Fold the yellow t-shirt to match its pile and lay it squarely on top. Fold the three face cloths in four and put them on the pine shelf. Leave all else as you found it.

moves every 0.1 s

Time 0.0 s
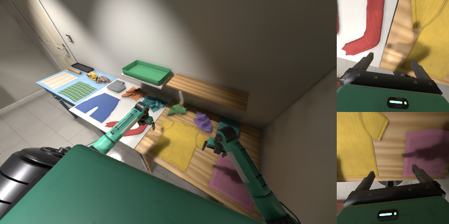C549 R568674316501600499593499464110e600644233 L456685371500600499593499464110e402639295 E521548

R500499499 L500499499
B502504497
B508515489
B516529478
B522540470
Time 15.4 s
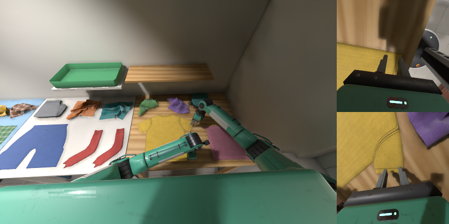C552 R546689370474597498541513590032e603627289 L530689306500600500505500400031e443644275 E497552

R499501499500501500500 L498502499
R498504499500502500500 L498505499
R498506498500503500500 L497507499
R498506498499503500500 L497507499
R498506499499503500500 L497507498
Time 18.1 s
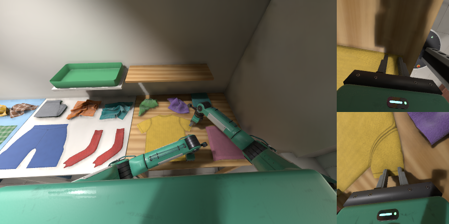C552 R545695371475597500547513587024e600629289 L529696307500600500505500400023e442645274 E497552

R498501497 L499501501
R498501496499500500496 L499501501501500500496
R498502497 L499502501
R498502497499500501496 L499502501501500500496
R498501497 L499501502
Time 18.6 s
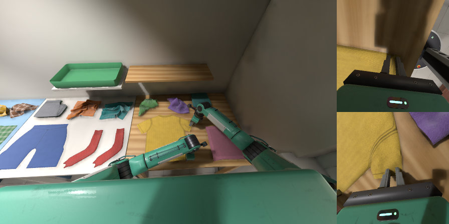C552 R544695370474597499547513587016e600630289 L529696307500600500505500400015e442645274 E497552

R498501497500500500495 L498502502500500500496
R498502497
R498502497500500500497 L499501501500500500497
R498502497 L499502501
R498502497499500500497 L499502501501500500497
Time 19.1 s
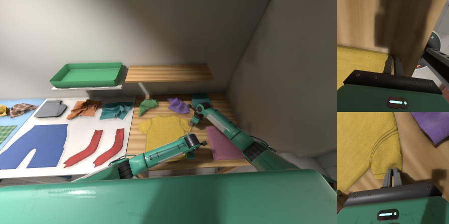C552 R544695369474597500547513587002e600630288 L529696308500600500505500400004e442644274 E497552

R498502496 L498502501
L498502501
L499502502
R498502497 L499502501500500500500
L499502500500500500490
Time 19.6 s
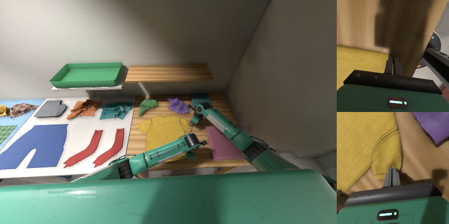C552 R543695369474597499547513587002e600630288 L529696309500600500505500400003e443644275 E497552

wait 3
R499503498
hold
hold
R498496497500498499500 L498499500500500498500
R496490497501496498500 L497495500500500497500
R493481498501493497500 L497491499501500495500
R491474498502492496500 L496487499501500493500
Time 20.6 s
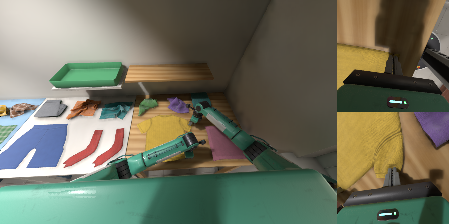C553 R542693368476597499544512589002e601629289 L529695309503600500505500400003e440645273 E497552

R489472498502491496500 L495487499501500492500
R487475497502491496500 L494488499501500493500
R485478498502491496500 L494489499501500493500
R485481498502491495500 L494490500500500493500
R483483498501490495500 L493492499500500493500
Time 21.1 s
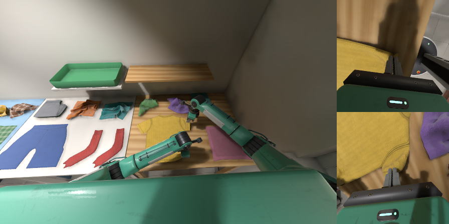C552 R535679367485599499528505596002e600625294 L526688309518598501505500400003e431646271 E497552

R481485498501490495500 L491493499501500493500
R478485498501490495500 L491492499501500492500
R476487497501490495500 L489493498500500493500
R475488497501489495500 L488494498500500493500
R474490498501489495500 L488495498501500493500
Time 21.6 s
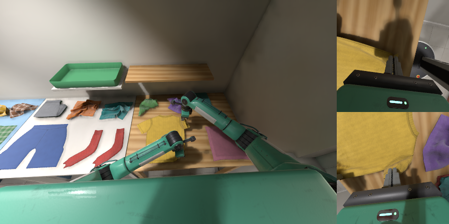C552 R524672367494600499509502600002e592623302 L521685309531595501505500400003e422647267 E497552

R473493498501490495500 L488497499501500493500
R474497497501490495500 L488498499501500492500
R474500497501490495500 L489500498500501492500
R475503498500490496500 L489501498501501492500
R475507498500491496500 L489502499501500492500
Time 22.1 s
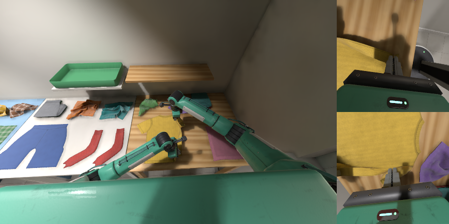C552 R510671366503600500490501600002e580621308 L515684308544590502504500400003e411647261 E497552

R475509497500491495500 L489502499500500491500
R476510497500490495500 L489502499500500491500
R477511498500490496500 L489503498501500492500
R479513498500491496500 L491504498501500492500
R482513498499491496500 L493504499501500492500
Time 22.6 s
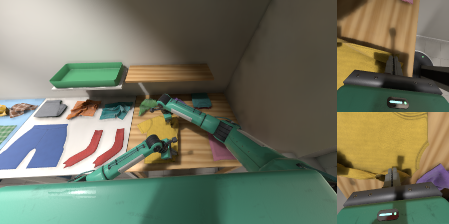C552 R498678365512599500473503596002e567620312 L510686308557582503504500400003e401646254 E497552

R483516499499490496500 L493506498501500492500
R485518499499490496500 L494506498501500492500
R487518499499491497500 L494507499500500493500
R489517499499492497500 L495506499500500493500
R492514499500494498500 L497505499501500495500
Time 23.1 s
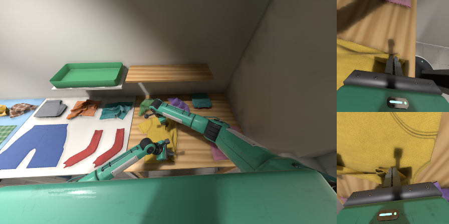C552 R490687365518598500459508591002e554619313 L507689308567574503505500400003e395644249 E497552

R495510499500496499500 L499503499501500496500
R499505499500498499500 L500501499
hold
L500500499
hold
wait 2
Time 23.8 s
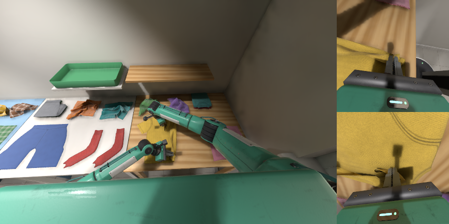C552 R488691365521598501454509588002e551619312 L506691308571570504505500400003e394644248 E497552

R501500499 L502500499
R502500499 L503500499
hold
hold
hold
R496499499500499500500
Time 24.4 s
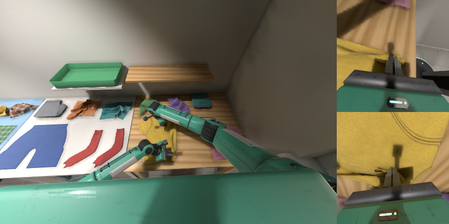C552 R489691365521598501454509588002e552619312 L506691308571570504505500400003e394644248 E497552

R492499499500498500500
R490499500500498500500
R491500500500498500500
R491500499500497500500
R492500499
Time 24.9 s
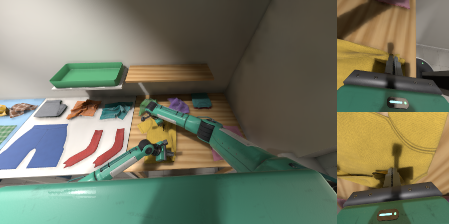C552 R484691365521598501451510586002e546618312 L506691308571570504505500400003e394644248 E497552

R495499500500499501500
hold
hold
hold
R501499499500500500508 L501499499500500500510
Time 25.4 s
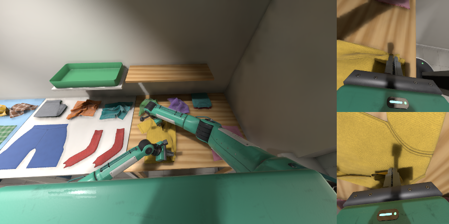C552 R482691366520598501450509586002e545618312 L506691308571570504505500400003e394644248 E497552

L501499499500500500507
hold
hold
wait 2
R501499499500500500511 L500500499500500500510
hold
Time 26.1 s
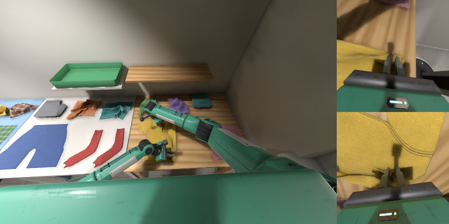C552 R482691366520598501450510586020e545618312 L506691308571570503505500400020e394644248 E497552

hold
L501499499
R501499499500500500510 L501499499500500501510
hold
L501499499500500500500
hold
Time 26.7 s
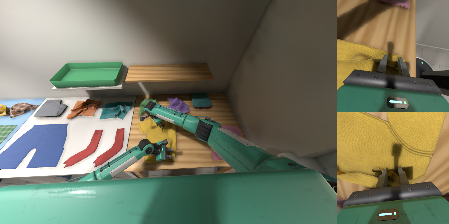C552 R482691366521598501450510586030e545618312 L506691308571571503505500400030e394644248 E497552

hold
hold
R499489499501502501500 L494490499500500503500
R497477499501504501500 L486479498500500506500
R497470499501507502500 L478472498499499508500
R498469498501510503500 L474471499498498510500
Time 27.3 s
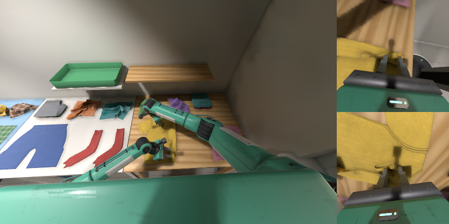C552 R481684366519598501455508589030e547616314 L501683307565576503505500400030e390642249 E497552

R503475497502514503500 L472477501497495510500
R508483496502517503500 L472485502495491508500
R515488494501518504500 L472490504494489507500
R520489492501518504500 L473491507494489507500e492495500
R525490490501518503500 L474492510495490508500
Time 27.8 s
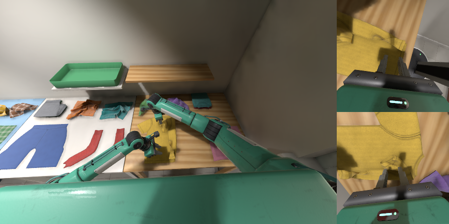C552 R486674363512599499483503599030e557619312 L485675310552585505521493403030e383638250 E497552

R527491488501517503500e530509492 L474493511495490508500
R530492487501517503500 L473494513494489508500
R531493486501517503500 L474495514494489507500
R532494485501518503500 L475495516494489507500
R532495484501518504500 L475496516494489508500
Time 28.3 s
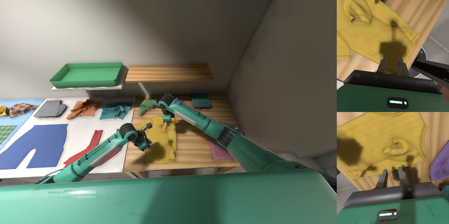C553 R500670357507600499512500599030e574626305 L472673316540591505539487409030e380635254 E497552

R531496484501518504500 L476497517495489508500
R529497484501518503500 L477497517495489507500
R525498484500518503500 L478498517495489507500
R521499484500517503500 L479499517495490506500
R520500484499517503500 L480499518496490504500
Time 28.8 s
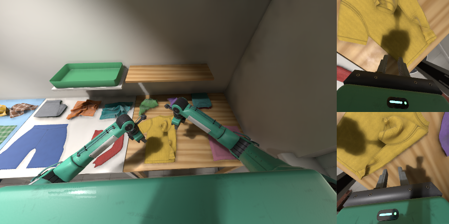C552 R516669348499600500547500588030e588632294 L458672327526596502560485421030e379632260 E497552

R518500484498518503500 L481500518497490502500
R518500483498518503500 L481500519498489502500
R517500482498517503500 L481501520498489502500
R517500481498518503500 L481502521498490502500
R516500481498518503500 L482502522498490502500
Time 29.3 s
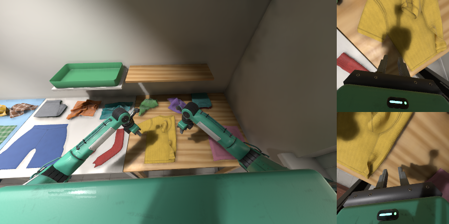C552 R524669341494600498571506570030e596636281 L448672337523597501573484434030e379631264 E497552

R516501481498517503500 L483502523498490502500
R515501480498517503500 L484503524498489501500
R515502479498518503500 L485503525498489501500
R514502479498517503500 L485504525498490502500
R512503480499516503500 L486504524498491502500
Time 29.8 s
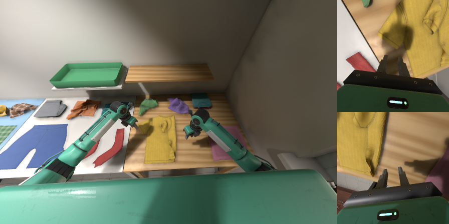C552 R533670329487599498591513540030e603640266 L438675352519598501586483452030e382629270 E497552

R510503483499514503500 L489504521499492502500
R508502485499511502500 L491503517499493501500
R505501489499508501500 L494502512500495501500
R502501494 L497501506
hold
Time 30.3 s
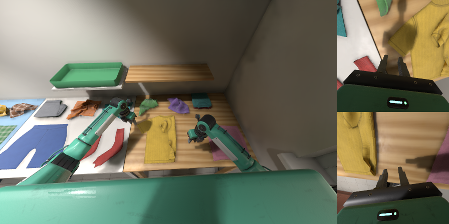C552 R536671323483599499596517522030e606641257 L434677360517598501591484462030e385629275 E497552

R501500499500500500500 L500499499500500500500
hold
R500499499
hold
R499499499
hold
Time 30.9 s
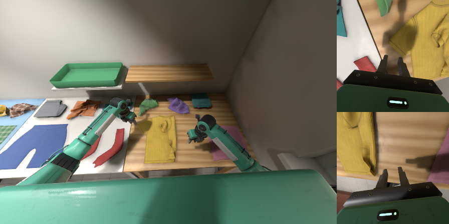C552 R536672323483599499596517522030e606641256 L434677360517598501591484462030e385629275 E497552

hold
hold
R493502494499502502500
R486506489499503503504
R478509483499504504500
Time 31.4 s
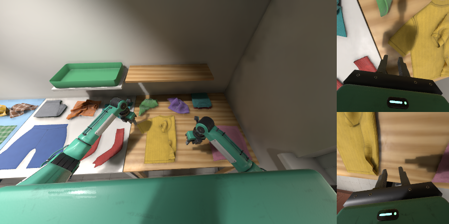C552 R533673320481598499596519520034e604643255 L434677360517598501591484462030e385629275 E497552

R472511479499505506503
R469513476498506507500
R470513476498506506500
R472512479498506506500
R476510482499505505503
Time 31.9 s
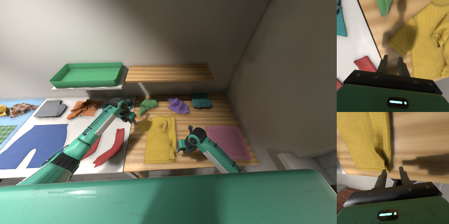C552 R517681308469595498595531508040e596648244 L434677360517598501591484462030e385629275 E497552

R481508485499504504500
R486505488499503503500
R493502494
hold
R501500499
hold
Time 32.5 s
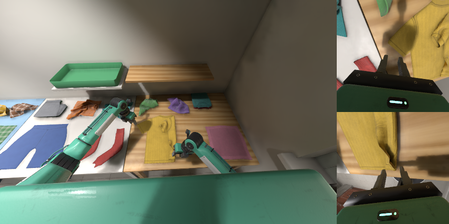C552 R512683305466594498594534505040e592650239 L434677360517598501591484462030e385629275 E497552

hold
hold
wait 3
R501501500500500504500
R501503500500500507495
R500505500499500511500
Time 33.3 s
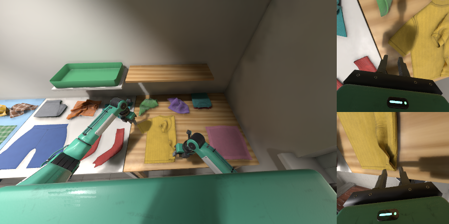C552 R512684305460591498591540505035e594649237 L434677360517598501591484462030e385629275 E497552

R499506500499500515496
R498508500499500517500
R498508500500500516500
R497510499500501512500
R496511499500501507500
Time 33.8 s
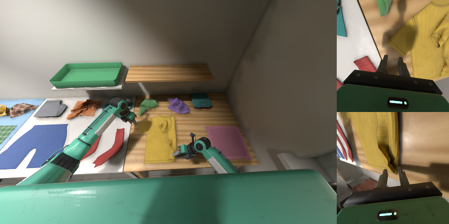C552 R510689305437578497578563503031e597648230 L434677360517598501591484462030e385629275 E497552

R493507499500500504500
R491502499
R492500499
R494499499
R497499499
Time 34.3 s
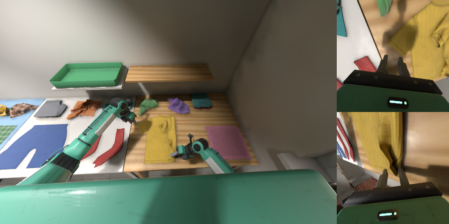C552 R506690305436576497576564504031e594649230 L434677360517598501591484462030e385629275 E497552

R499499499
hold
R500500499500500500491
hold
hold
hold
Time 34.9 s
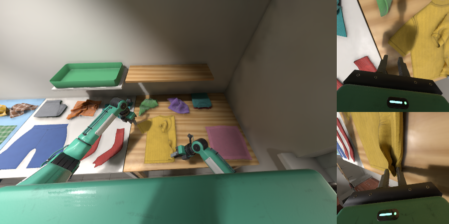C552 R506690305436576497576564504022e594649230 L434677360517598501591484462030e385629275 E497552

R501499499500500500492
hold
hold
hold
R500499499500500500493
R500499499500500500493
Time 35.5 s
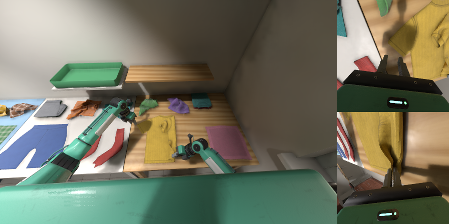C552 R506690305436577497576564504004e594649230 L434677360517598501591484462030e385629275 E497552

R500499500500500500495
hold
hold
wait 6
R503497498
R506494498501500499500
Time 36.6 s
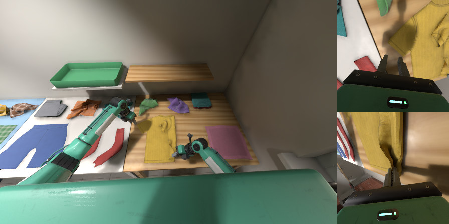C552 R507690305436577497576564504002e595649230 L434677360517598501591484462030e385629275 E497552

R510491498501500497500
R513489498500500496500
R515490498500500497500
R515493498500500497500
R516496496500500495500
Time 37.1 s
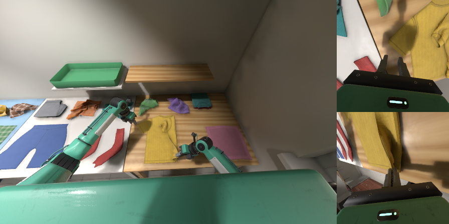C552 R513686304440580497580560504002e599647230 L434677360517598501591484462030e385629275 E497552

R518498496501500493500
R519499496501500492500
R517499496500500491500
R511499497500500490500
R503499498501500488500
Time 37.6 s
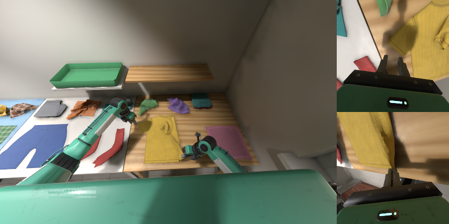C552 R522685303453588498588547504002e604645231 L434677360517598501591484462030e385629276 E497552

R494498497501500486500
R488497497500500484500
R486496498501499484500
R485497498501499484500
R485500498501500484500
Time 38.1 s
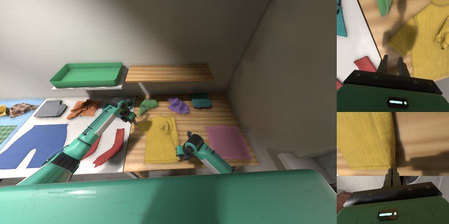C552 R517684302476597499597524505002e594649240 L434677360517598501591484462030e385629275 E497552

R486502498501500484500
R486505498501500484500
R486506498501500484500
R487507499501500485500
R489508499501500487500
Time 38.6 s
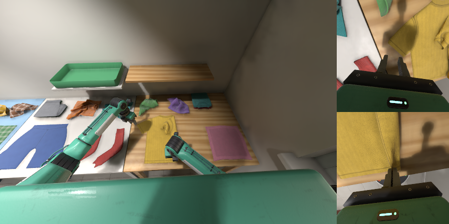C552 R509687302509600501600491505002e579652250 L434677360517598501591484462030e385629275 E497552

R490510498500500489500
R492509498500500490500
R494508499500500492500
R496506499501500495500
hold
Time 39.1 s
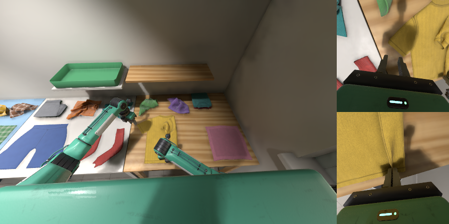C552 R504692301525597501597475505002e570653255 L435677360517598501591484462030e385629275 E497552

hold
R501499499500500500500
hold
hold
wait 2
R499500499500500500510
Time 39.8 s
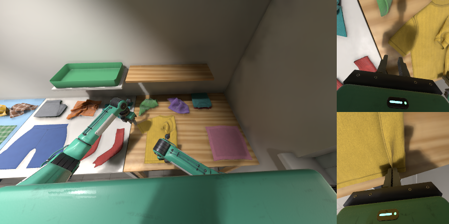C552 R504692301525597502597475505002e569653255 L435677360517598501591484462030e385629275 E497552

R498500499500500500518
R497500499
R498499499
R499499499
hold
hold
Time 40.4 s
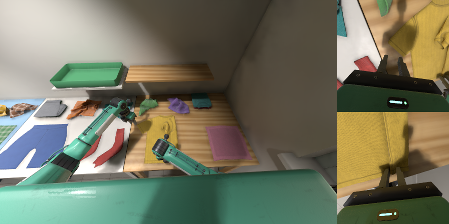C552 R503692301526597502597474505020e568653255 L435677360517598501591484462030e385629275 E497552

R500495499e502498509 L501500500499496501500
R498490499500500501503e506496518 L502502501499492501500
R495486500499500503500e512491531 L503504503498488502500
R493485499499500504503e511490533 L503506503498486502500
R490487499500500504500e501494520 L504505503498484502500
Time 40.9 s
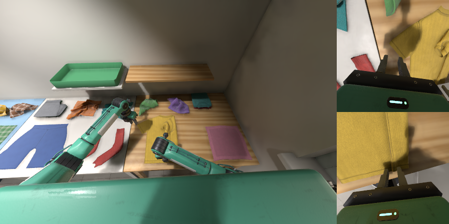C552 R500687301522597501597478505025e572650265 L435679361515599501596486478030e388630276 E497552

R486491498500500504500e492499507 L503506502498483502500
R479493497499500504500e485500503 L502505503498483502500
R475495498499500504500 L503506503498484502500
R472496499500500504500 L503506504498484502500
R470496499500500504503 L503506504498484502500
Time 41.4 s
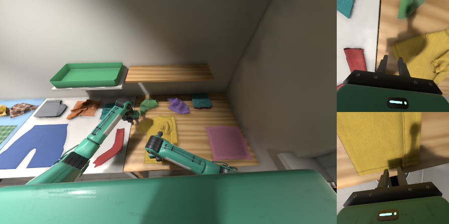C552 R490684301516599500599484505025e564650268 L436682363511599501599489506030e394633278 E497552

R469497499500500504500 L503506503499483502500
R469498498500500504500 L503507503499483502500
R471503498500500504500 L504508503499484502500
R472507498500500504500 L504509503500484502500
R475512498500500503500 L504509502501485502500
